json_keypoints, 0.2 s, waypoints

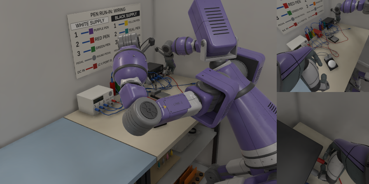R 652 -423 825, 11 37 -92, 0 -93 -37, 8, tips 15 31 106, 18 63 108, 6 44 69, -10 40 63. L 328 232 1052, -39 -19 -90, -82 52 25, 15, tips 17 -26 107, 17 -68 108, 6 -44 74, -10 -40 66. Base. Camera -270 1037 1456, 58 -72 -40, -79 -61 -5
{"right": {"points": [638.8, -467.6, 935.6, 651.7, -410.0, 830.2, 651.5, -436.0, 819.7], "thumb": [15.3, 30.7, 106.0], "index": [17.9, 63.3, 107.7], "middle": [6.3, 44.1, 68.9], "ring": [-10.0, 40.1, 62.6]}, "left": {"points": [375.5, 254.4, 1160.1, 314.1, 241.1, 1056.4, 342.9, 222.5, 1047.7], "thumb": [17.1, -25.6, 106.6], "index": [17.1, -68.3, 107.7], "middle": [6.4, -43.7, 74.0], "ring": [-9.8, -40.1, 65.9]}, "base": [0.0, 0.0, 0.000]}

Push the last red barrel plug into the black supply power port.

{"right": {"points": [630.7, -468.3, 932.5, 642.8, -410.5, 827.2, 642.4, -435.8, 816.8], "thumb": [17.0, 31.4, 105.9], "index": [18.2, 62.8, 107.5], "middle": [6.3, 43.9, 72.7], "ring": [-10.0, 40.4, 65.0]}, "left": {"points": [376.0, 254.4, 1159.6, 314.6, 241.4, 1055.9, 343.2, 222.7, 1047.2], "thumb": [17.2, -25.5, 106.8], "index": [17.3, -67.8, 108.1], "middle": [6.4, -43.7, 74.1], "ring": [-9.8, -40.0, 66.1]}, "base": [-0.5, 0.3, 0.000]}
